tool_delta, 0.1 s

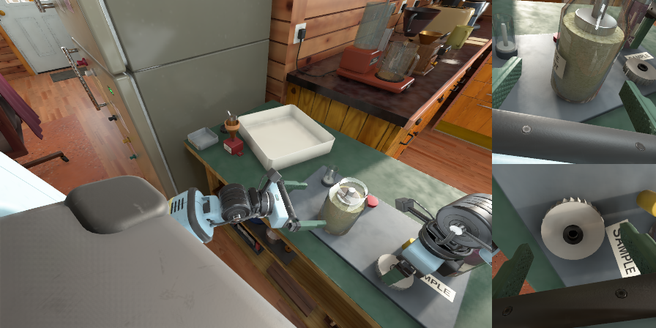R 362 496 167, 0 100 1, 86 0 51, 98. L 171 453 308, 95 25 16, 17 0 -99, 110. Base. Camera 556, 0 70 71, 100 0 0

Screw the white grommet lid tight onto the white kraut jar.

R500500500 L487509510499500500500
